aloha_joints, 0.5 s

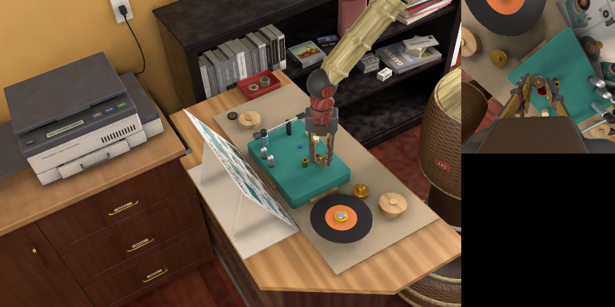R joints 19 16 31 91 0 42 -66, 571 -185 122, 1 0 -100, 73 -69 1, 30. Torso joints 269. Camera 1277 582 1207, -33 -63 -71, -81 57 -13
[0.335, 0.275, 0.540, 1.582, 0.008, 0.729, -1.154, 0.23, 0.269]

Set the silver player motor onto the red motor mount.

[0.411, 0.272, 0.546, 1.590, 0.006, 0.721, -1.228, 0.16, 0.269]
